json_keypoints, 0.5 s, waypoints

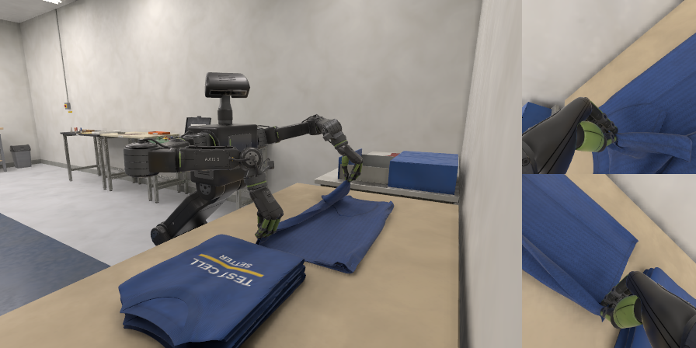R 412 -313 850, -32 0 -95, 95 0 -32, 0, tips 15 38 125, 21 51 126, 4 48 124, -13 47 122, -28 49 109. L 515 188 928, -9 0 -100, -100 0 9, 0, tips 14 -40 125, 23 -49 125, 3 -50 126, -13 -47 122, -28 -49 109. Base. Camera 856 -1020 1202, -53 82 -21, 84 54 0
{"right": {"points": [450.5, -313.2, 963.9, 402.6, -313.1, 853.5, 421.5, -313.1, 847.1], "thumb": [15.4, 38.3, 124.7], "index": [21.3, 50.9, 125.8], "middle": [3.9, 48.0, 124.2], "ring": [-12.7, 46.9, 121.5], "little": [-27.9, 49.5, 109.1]}, "left": {"points": [526.0, 187.9, 1047.4, 505.5, 187.8, 928.7, 525.4, 187.7, 927.0], "thumb": [13.6, -40.1, 125.0], "index": [22.5, -49.5, 125.4], "middle": [2.5, -49.8, 125.5], "ring": [-12.9, -46.7, 121.5], "little": [-28.0, -49.2, 109.3]}, "base": [0.0, 0.0, 0.000]}

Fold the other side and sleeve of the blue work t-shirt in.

{"right": {"points": [476.1, -314.3, 953.7, 413.7, -313.5, 850.7, 431.8, -313.5, 841.7], "thumb": [19.2, 72.4, 107.5], "index": [18.5, 30.9, 116.2], "middle": [4.3, 42.1, 120.5], "little": [-27.8, 50.2, 109.1]}, "left": {"points": [573.1, 187.6, 1016.6, 534.9, 187.6, 902.4, 554.3, 187.6, 897.7], "thumb": [18.9, -75.2, 107.7], "index": [18.3, -30.0, 116.6], "middle": [4.6, -40.3, 120.7], "ring": [-12.9, -47.5, 121.5], "little": [-27.7, -49.9, 109.3]}}
